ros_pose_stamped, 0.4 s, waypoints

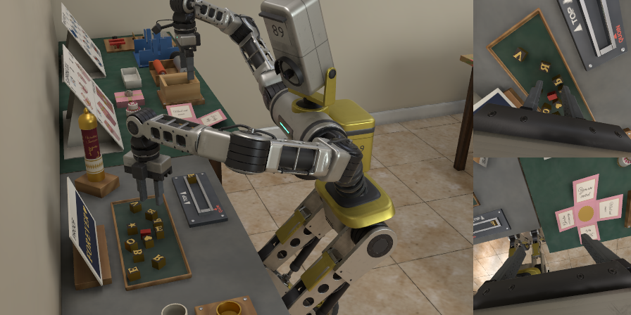R 319 -340 266, 0 0 -100, 0 -100 0, 110. L 504 101 88, -1 0 -100, -75 66 0, 37. Base. Camera 590 1306 823, -22 -86 -46, -97 26 -2
right_pose: {position: {x: 0.3193, y: -0.3400, z: 0.2663}, orientation: {x: -1.000, y: 0.001, z: 0.000, w: 0.000}}
right_gripper: {position: 0.1100}
left_pose: {position: {x: 0.5036, y: 0.1013, z: 0.0882}, orientation: {x: 0.414, y: -0.910, z: -0.001, w: 0.004}}
left_gripper: {position: 0.0371}
base: {forward: 0.0000, left: 0.0000, turn_left: 0.000}

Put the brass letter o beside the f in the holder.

right_pose: {position: {x: 0.3193, y: -0.3400, z: 0.2663}, orientation: {x: -1.000, y: 0.001, z: 0.001, w: 0.000}}
left_pose: {position: {x: 0.5692, y: 0.1865, z: 0.0604}, orientation: {x: 0.265, y: -0.964, z: -0.004, w: 0.002}}
base: {forward: -0.0002, left: -0.0001, turn_left: 0.000}
